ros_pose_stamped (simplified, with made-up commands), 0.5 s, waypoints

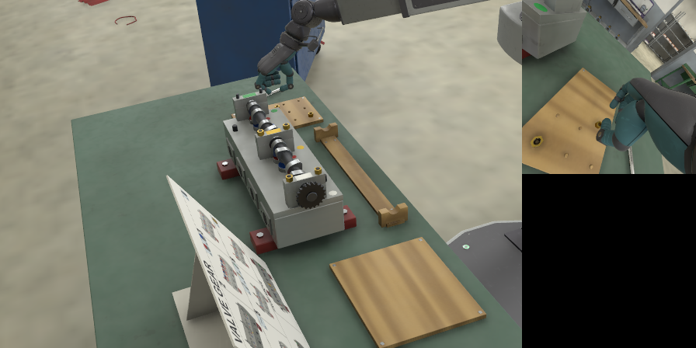R 616 -383 39, 0 0 -100, 100 -6 0, 8, tips 17 29 104, 18 67 105, 6 36 86, -9 31 79, -18 32 70. Base. Camera 1052 1185 850, -19 -81 -55, -95 30 -12
pose: {position: {x: 0.6158, y: -0.3833, z: 0.0387}, orientation: {x: -0.728, y: -0.686, z: 0.000, w: 0.000}}
gripper: {position: 0.0076}
thumb: {thumb_x: 0.0175, thumb_y: 0.0287, thumb_z: 0.1044}
index: {index_x: 0.0177, index_y: 0.0668, index_z: 0.1049}
middle: {middle_x: 0.0064, middle_y: 0.0358, middle_z: 0.0863}
ring: {ring_x: -0.0091, ring_y: 0.0312, ring_z: 0.0785}
little: {little_x: -0.0185, little_y: 0.0319, little_z: 0.0705}
base: {forward: 0.0000, left: 0.0000, turn_left: 0.000}

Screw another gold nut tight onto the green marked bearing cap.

pose: {position: {x: 0.6134, y: -0.3999, z: 0.0155}, orientation: {x: -0.724, y: -0.690, z: 0.001, w: -0.002}}
thumb: {thumb_x: 0.0168, thumb_y: 0.0284, thumb_z: 0.1050}
index: {index_x: 0.0178, index_y: 0.0665, index_z: 0.1043}
middle: {middle_x: 0.0063, middle_y: 0.0357, middle_z: 0.0860}
ring: {ring_x: -0.0091, ring_y: 0.0311, ring_z: 0.0778}
little: {little_x: -0.0181, little_y: 0.0321, little_z: 0.0711}
base: {forward: 0.0001, left: 0.0000, turn_left: 0.000}
